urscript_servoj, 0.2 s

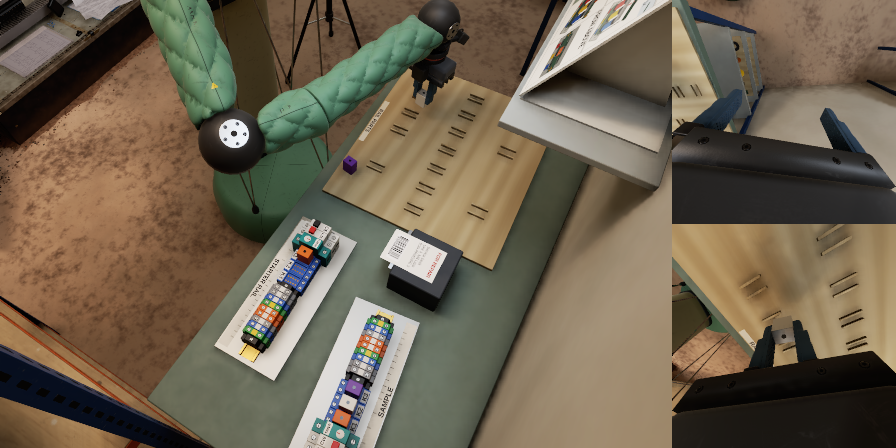R joints 60 20 -85 111 -119 94 -5, 574 115 84, 0 0 -100, 100 7 0, 26. L joints 6 106 -24 129 91 -66 34, 498 547 254, 0 0 -100, 0 100 0, 110. Torso joints 865. Base. Camera 1075 -625 953, -37 34 -86, 67 74 0
servoj([1.0431, 0.3416, -1.4859, 1.9356, -2.0817, 1.6431, -0.0919]) # right
rq_move(195) # right
servoj([0.0997, 1.8476, -0.4256, 2.2447, 1.5916, -1.1476, 0.6010]) # left
rq_move(0) # left
set_torso([0.865])
set_base([0.000, 0.000, 0.0000])

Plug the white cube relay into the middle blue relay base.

servoj([1.0593, 0.4383, -1.4746, 1.9813, -2.0551, 1.6271, -0.1664]) # right
rq_move(214) # right
servoj([0.1008, 1.8491, -0.4296, 2.2423, 1.5928, -1.1446, 0.5973]) # left
set_base([0.000, 0.000, 0.0002])
